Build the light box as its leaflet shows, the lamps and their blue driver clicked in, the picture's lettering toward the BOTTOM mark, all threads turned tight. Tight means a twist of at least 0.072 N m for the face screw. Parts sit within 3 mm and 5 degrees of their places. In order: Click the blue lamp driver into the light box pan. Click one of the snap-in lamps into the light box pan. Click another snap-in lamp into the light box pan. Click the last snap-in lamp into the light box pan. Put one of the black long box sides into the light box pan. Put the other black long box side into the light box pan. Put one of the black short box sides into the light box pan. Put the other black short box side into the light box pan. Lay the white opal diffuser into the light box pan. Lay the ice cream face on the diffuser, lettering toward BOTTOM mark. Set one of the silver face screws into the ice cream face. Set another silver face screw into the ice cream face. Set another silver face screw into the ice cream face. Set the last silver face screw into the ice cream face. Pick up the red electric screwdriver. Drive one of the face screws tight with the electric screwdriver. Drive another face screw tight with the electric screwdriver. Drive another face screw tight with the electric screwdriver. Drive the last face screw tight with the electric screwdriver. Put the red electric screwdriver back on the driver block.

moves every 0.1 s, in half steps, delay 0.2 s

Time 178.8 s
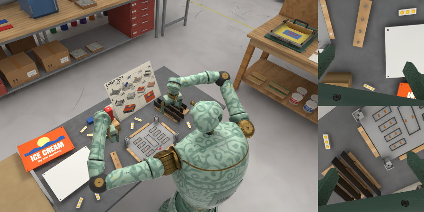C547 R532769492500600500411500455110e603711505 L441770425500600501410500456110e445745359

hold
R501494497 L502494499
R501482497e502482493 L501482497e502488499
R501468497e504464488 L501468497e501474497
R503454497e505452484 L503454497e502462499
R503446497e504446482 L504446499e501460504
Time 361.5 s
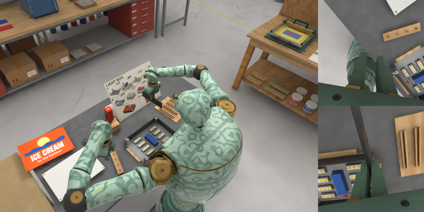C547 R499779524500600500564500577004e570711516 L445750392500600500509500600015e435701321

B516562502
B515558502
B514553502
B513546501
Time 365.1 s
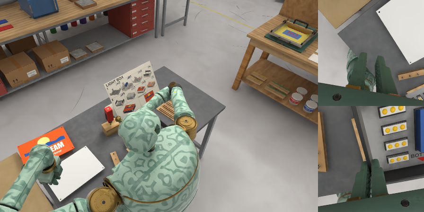C547 R479797446501600500570499571004e533723490 L397750362500600500507500600015e388701291

hold
R500506500
R497514499498502501500
R497518497
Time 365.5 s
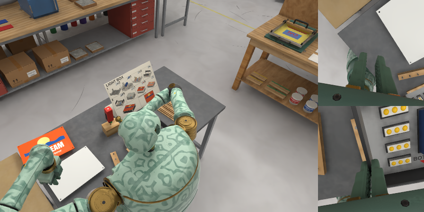C547 R479799446500600501570500571004e533725489 L397750362500600500507500600015e388701291

R497518497501500502500e493504498
R497516499
R497514499
R499510496497500499500
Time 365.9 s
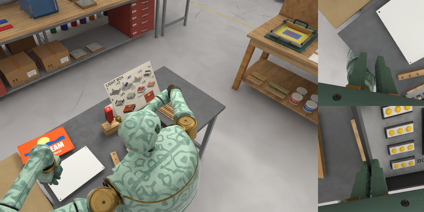C547 R479803445499600500571500571004e533726489 L397750362500600500507500600015e388701291

R496506495497500497500
R495506497494500496500
R496508499492500494500
R494506502
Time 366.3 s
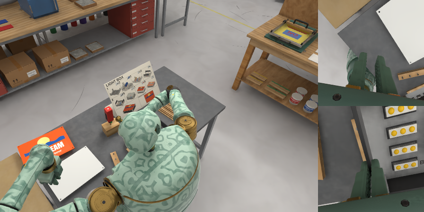C547 R478805445502600499571500571004e531728489 L397750362500600500508500600015e388701291

R492502503
R492500503
hold
R496502501506500506500
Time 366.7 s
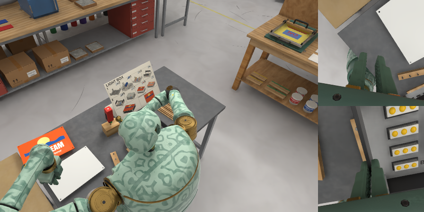C547 R478806446505600495571500571004e531728488 L397750362500600500508500600015e388701291

R497506499510500511500
R501506497
R503502497
R503500497
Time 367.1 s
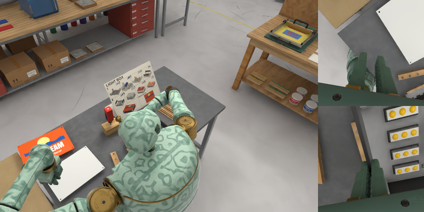C547 R477807446500600500571500571004e530729488 L397750362500600500507500600015e388701291

hold
R501500497
hold
R501504497
R501518497
R501534497
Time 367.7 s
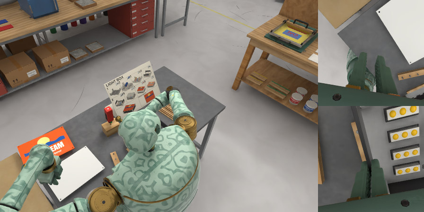C547 R478808446500600500571500571004e531729488 L397750362500600500507500600015e388701291

R500542500
R500542500
R500532500
R500518500
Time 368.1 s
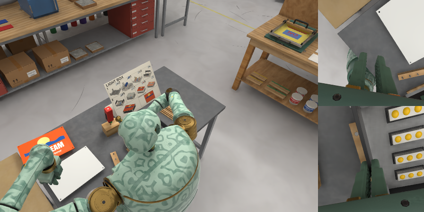C547 R478814446500600500571500571004e531733487 L397750362500600500507500600015e388701291

R500508500
hold
hold
R500508500500500500511
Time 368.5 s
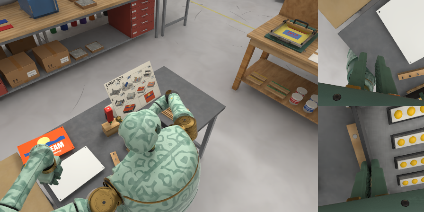C547 R478817446500600500571500571004e531735487 L397750362500600500507500600015e388701291

R500506500
hold
hold
hold
hold
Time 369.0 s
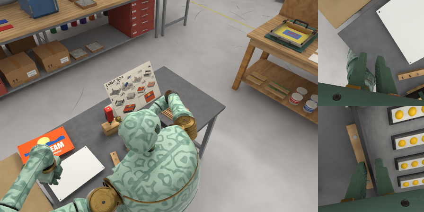C547 R477818446500600500571500571015e530735487 L397750362500600500507500600015e388701291

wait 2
L500500500
L497502505503498501500
L495502510505496503500
L492504515508494504500
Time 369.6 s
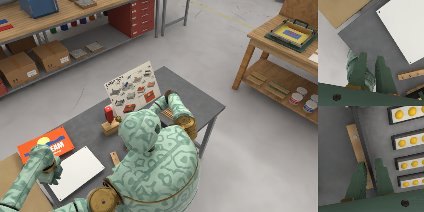C547 R477818446500600500571500571015e530735487 L397750362500600500507500600015e388701291

L489506523512492504500
L484508529515490508500
L480508534520490508500
L478506541522490509500e500502500
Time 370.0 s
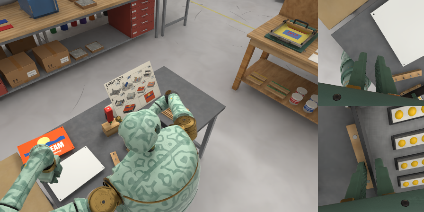C547 R477818446500600500571500571015e530735487 L395751366498600505503495600015e388702292

L474504547525490511500e500498500
L470502555530490513500
L466498560534490514500
L464494563537494515500e500506500
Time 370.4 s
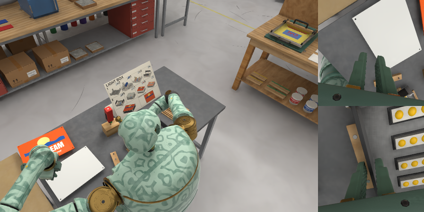C547 R477818446500600500571500571015e530735487 L391753374491598520497480598015e387702292

L464488567539498516500e499504498
L465480571542500519500e499506496
L470474574545504521500e499506496
L478466573548512522500e500508500
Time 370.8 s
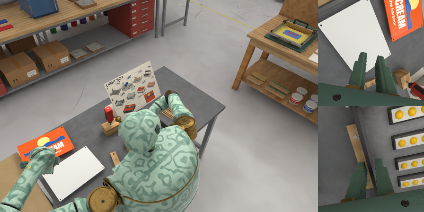C547 R477818446500600500571500571015e530735487 L383752388480588543495456590015e387704293

L488460572548518522500e498512501
L500456568548524522500e499512498
L513452563548530524500e499508498
L531452555544536525500
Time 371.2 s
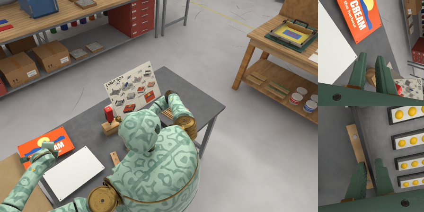C547 R477818446500600500571500571015e530735487 L378745403473566570509430571015e387705293

L550456547541544526500
L567462536538550525500e499512503
L581468521534554526500e501508502
L597470507531562530500
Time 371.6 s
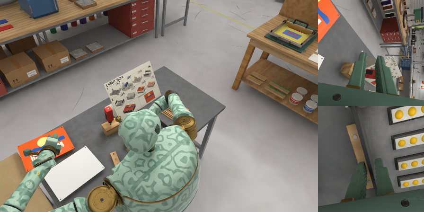C547 R477818446500600500571500571015e530735487 L384736415485537592537416540015e386708294

L607470491527566535500
Re500500500 L612466477524570540500e501498497
L612470462522570545500e502496499
L607488447515572550500e502494499
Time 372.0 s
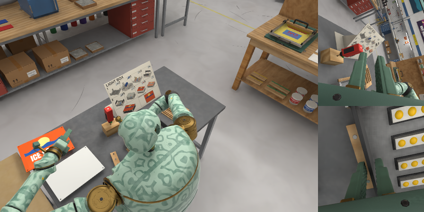C547 R477818446500600500571500571015e530735487 L403729418520516597563423500015e386708293

Re500502500 L593506437507568552500e502494499
L573526429500564555500e500490500
L554542423493560555500e500488500
L531556422485554556500e499490503
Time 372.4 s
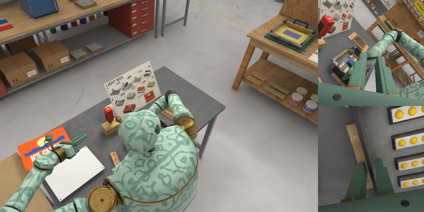C547 R477818446500600500571500571015e530736487 L424727407558520579575450457015e387707293

L506560424481548555500e497496503
L484560427476540555500
L466558431474532555500
L455550435472524554500
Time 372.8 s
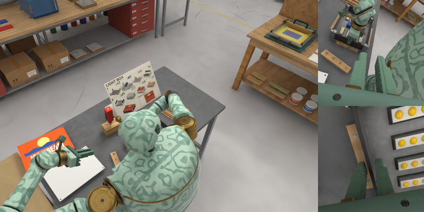C547 R477818446500600500571500571015e531735487 L431737392569552550568475431015e387706292

L444540441471516550500e499492503
L438530447472510548500e499496503
L435522452475506544500e500496500
L437512458478502541500
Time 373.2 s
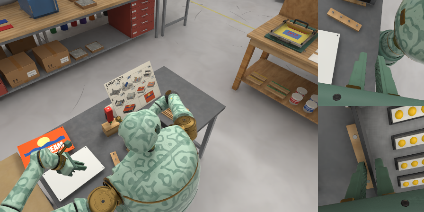C547 R478818446500600500571500571015e531735487 L422748378551582527563486423015e387704292

L441506463479498537500
L447500467480496534500
L453496474484494529500
L461494477487494525500e499500503
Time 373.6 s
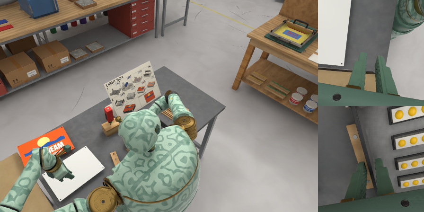C547 R477818446500600500571500571015e530735487 L408752368522597510565493425015e388702291

L466494480488494521500
L473494484491494516500
L481492487494496513500
L489496491497496510500
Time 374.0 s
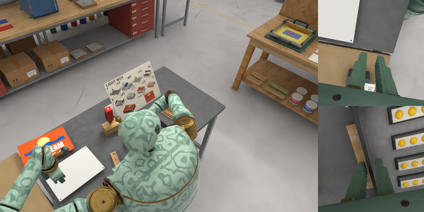C547 R477818446500600500571500571015e530735487 L400751364505600502570498428015e388702291

L494498496497498505500
hold
L500498500
hold
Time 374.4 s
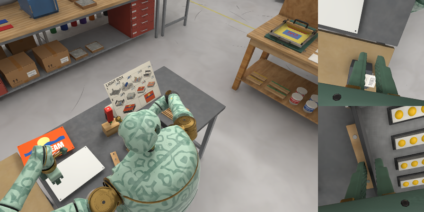C547 R477818446500600500571500571015e530735487 L397750362500600500571500430015e388702291

hold
R501462497500496500540 L481536513500500500540
R499428498500488500540 L463572527500500500540
R487432498500476500540 L452588533500500500540
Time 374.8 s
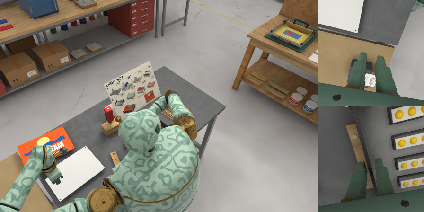C547 R478818446500600500570500571015e530735487 L397751363500600500571500430015e388702291

R473458494500468500519e469464502 L452588533501500502515
R460478488500462500500e452474495 L452586533
R449490486500462500500 L454586533
R444498485500462500500 L452588533
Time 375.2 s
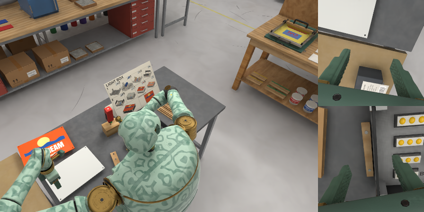C547 R474806445500600500556500583066e528727488 L387769370500600499571499430066e385706298

R442500486500462500500 L452588533502502499500
R442498486500462500500 L452586533
R442498484500464500500 L452588533
R442500484501464502500 L453588535
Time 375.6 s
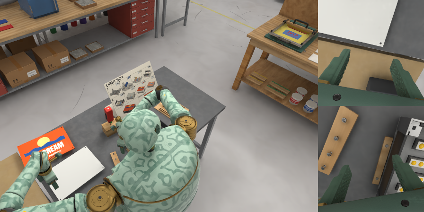C547 R460805442500600500527500596066e513725484 L376789378501600499571499429066e381713310

R442500486501462502500 L458580531
R442498486500462500500 L473550520
R442498484500464500500 L490518508
R442498484499464503500
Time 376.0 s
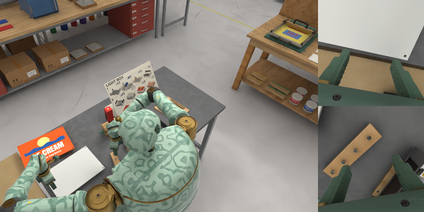C547 R448805439500600500500500600066e501723479 L367805384501600499571499430066e380721320

R444498483499462503500 L502500499501500502500
R442498486500462500500 L500500500
R442500486500464500500
R442500484501464502500
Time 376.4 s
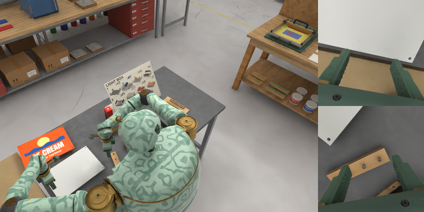C547 R437805436500600500476500597066e494723474 L367805385500600500571500430066e380721320

R442498484501462502500
R442498484501462502500
R442498486499462503500
R442498486498462501500
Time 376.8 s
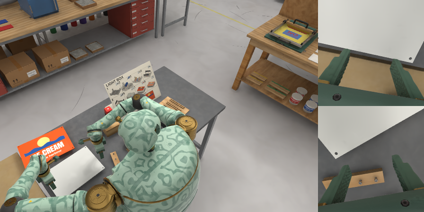C547 R424805433500600500450500587066e484723465 L367805385500600500571500430066e380721320

R446498484500466500500
R466500488501478502500
hold
hold
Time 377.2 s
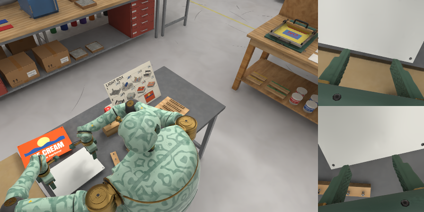C547 R412805430501600500430501571066e476724454 L367805385500600500571500430066e380721320

hold
R500498500
hold
R508510510 L492508494
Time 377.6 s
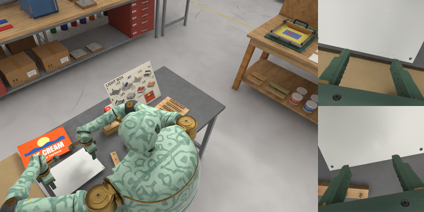C547 R412805430500600500429500570066e476724453 L367805385500600500571500430066e380721320

R522528528500502500500 L474524486500502500500
R530544538 L466536480
R529548537500502500500 L470540481
R524548526 L478540486
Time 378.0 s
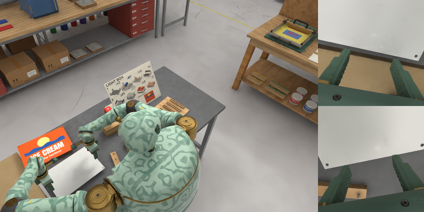C547 R415809433500600500430500571066e477725455 L363809383500600500570500429066e380722320

R512544511 L492538494
R504532505 L497528499
R500516500 L500514500
hold
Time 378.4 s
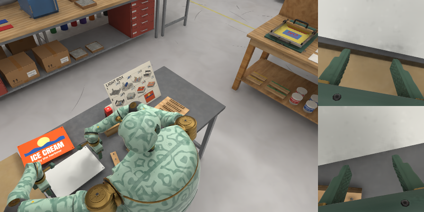C547 R419820438500600500430500571066e480732457 L359818381500600500570500429066e380727322

R502498499 L502498499
R502498499
hold
hold
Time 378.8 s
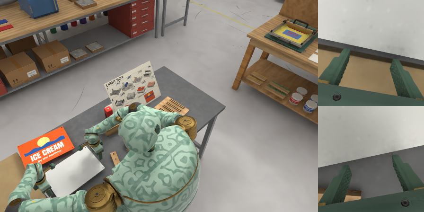C547 R419820438500600500430500571066e480733457 L359818381500600500570500429066e380727322

R498500494 L504500505
R495500491 L508500510
R494500489 L510500511
R492500490 L510500509
R493500492 L509500508
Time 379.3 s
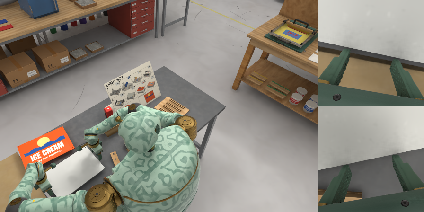C547 R418820437500600500430500571066e480733456 L360818382500600500571500429066e380728323

R492500490 L510500509
hold
R492500488499502503500
hold
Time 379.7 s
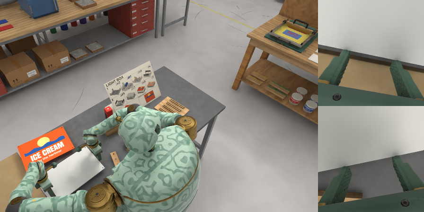C547 R417820436501600501430500571067e479733454 L361818382499600499570500429066e380728323

hold
R492460490 L512458511
R497422492 L518422515
R523418505 L546420529
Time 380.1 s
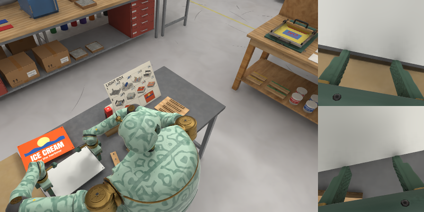C547 R417820436502600501430500571067e478733454 L361818382499600499570500429066e380728324

R555444519 L575444542
R572470531 L595470555
R578486537 L600486559505500496500
R580494536 L602496558
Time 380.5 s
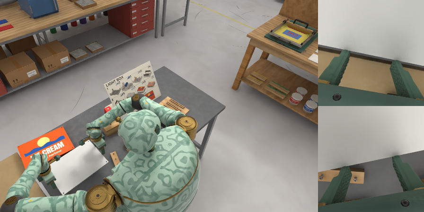C547 R426807441501600502430499571067e484722464 L369804387498600498570500429066e379721322

R581494534 L604496558
R581494534 L604496558e504506556
R582496536 L605496560e507506563
R582496536 L605494560
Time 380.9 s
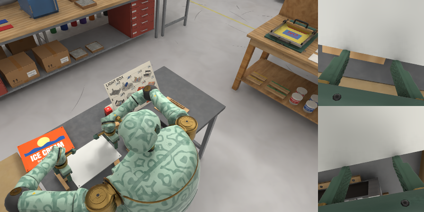C547 R444806451501600502430499571067e499718478 L388804396498600498570500429066e379722330

R574496532 L598494553
R543494515 L568494538
hold
hold
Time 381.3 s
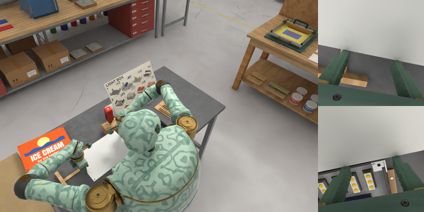C547 R462806460501600502430499571067e516716487 L406804406498600498570499429066e381723343

R487494487
R490494489495500504500
R497494492 L520494516
R525496506 L548496530
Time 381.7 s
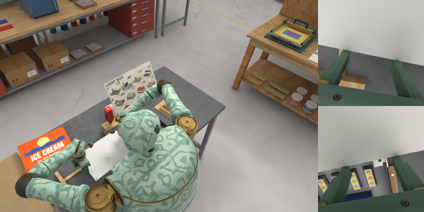C547 R463806460502600502430500571067e519715487 L407804406499600498570499429066e382723345

R556496523 L582496548
R577496535 L602494558
R580494536 L605494561
R579496534 L604494558508500497500
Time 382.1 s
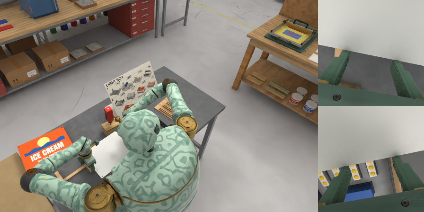C547 R473806465502600502430500571067e526714489 L416804411499600497571499429066e384725351

R577496533e603502499 L604494558
R579496532e609510491 L605494560
R579496534e610518482 L605494560
R579496534e607514474 L605494560
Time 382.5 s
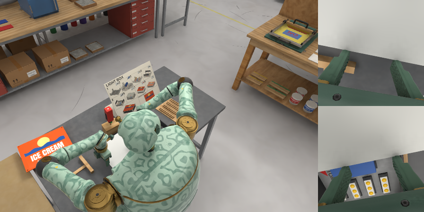C547 R492806475501600502429499571067e548713491 L435804420498600497571499429066e392727367

R579496532 L605494560
R577496533 L605494560
R574500532 L602496558
R561510524 L589506550
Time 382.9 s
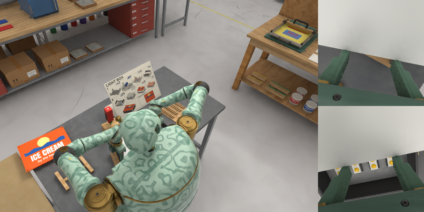C547 R511806485502600502429499571067e570715485 L454805430498600497571499429066e405730381

R543516515495502504500 L571514541509500495500
R517510501 L545510527
R497502491
hold
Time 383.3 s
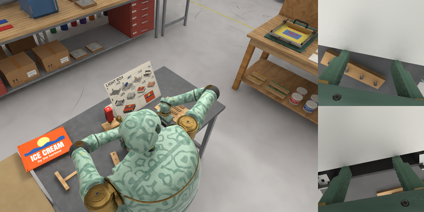C547 R525809492502600502429499570067e584716479 L468807437498600497571499430066e418733391

hold
hold
R501494496491502503500 L527490523505500496500
R513492506488502502500 L538486531503500495500
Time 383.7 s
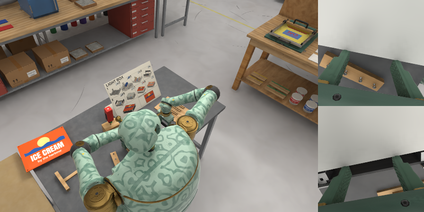C547 R525810492502600503429499570067e584716478 L469808438498600497571499430066e419734391

R518492511488502502500 L544484538500500494500
R516496509488502502500 L541486535500500494500
R504502501489502504500 L530490526500500494500
R494508494489502504500 L521496518501500496500
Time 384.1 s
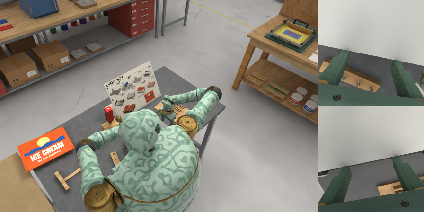C547 R530809496503600499429503571067e586716477 L474806442499600493571496429066e425733394

R489506498491498503500 L520498516503496495500
R488500502 L523498518
R489496498498498501500 L520508516510496492500
R487496494502500499500 L516518516514498491500
